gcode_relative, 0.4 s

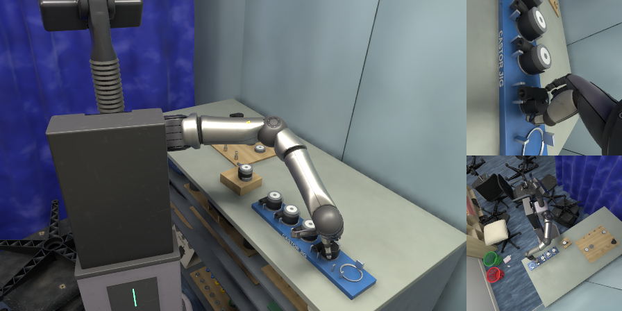R -218 -553 47, -13 -20 -97, 83 -56 1, 34, tips 13 7 105, 13 69 105, 5 37 53, -8 36 47. Base. Camera -817 -55 763, 82 -26 -51, -28 -96 4

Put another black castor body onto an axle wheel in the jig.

G91 G1 X8.1 Y0.0 Z29.8 A0.3 B-0.1 C0.2 S38.2
M100 (thumb) 0.0 -4.0 0.0
M100 (index) -0.1 5.2 0.1
M100 (middle) 0.0 -0.5 1.5
M100 (ring) 0.0 -0.5 1.5
